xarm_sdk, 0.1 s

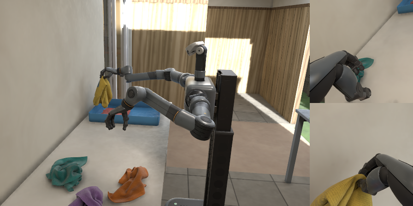R 800 -511 1121, 69 -1 -72, 72 -1 69, 0, tips 17 45 121, 24 58 125, 6 57 125, -13 51 121. L 476 353 1062, 0 0 -100, -97 26 0, 50, tips 17 -14 124, 27 -80 125, 6 -80 125, -16 -80 121. Base. Camera 187 1628 1605, 8 -95 -30, -100 -9 3
right.set_servo_cartesian([799.6, -511.1, 1121.0, 136.1, -0.3, 89.3])
right.set_gripper_position(0)
right.move_thumb(17.0, 45.0, 120.7)
right.move_index(24.5, 58.2, 124.9)
right.move_middle(5.6, 57.1, 125.0)
right.move_ring(-12.9, 51.0, 121.0)
left.set_servo_cartesian([475.6, 353.2, 1061.7, 179.9, 0.1, -105.1])
left.set_gripper_position(441)
left.move_thumb(16.6, -13.8, 123.5)
left.move_index(26.6, -79.9, 124.7)
left.move_middle(5.6, -80.3, 124.7)
left.move_ring(-15.6, -80.3, 120.8)
base.move(0.0, 0.0, 0.0)

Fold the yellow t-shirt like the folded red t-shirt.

right.set_servo_cartesian([781.7, -487.5, 1124.6, 140.2, -0.1, 89.5])
right.move_thumb(21.3, 69.8, 107.6)
right.move_index(22.6, 37.9, 115.9)
right.move_middle(5.6, 46.9, 120.3)
right.move_ring(-13.0, 50.8, 121.0)
left.set_servo_cartesian([474.4, 354.1, 1061.6, 179.9, 0.1, -105.1])
left.set_gripper_position(444)
left.move_thumb(16.6, -13.5, 123.5)
left.move_index(26.1, -80.2, 124.7)
left.move_ring(-15.2, -80.6, 120.8)
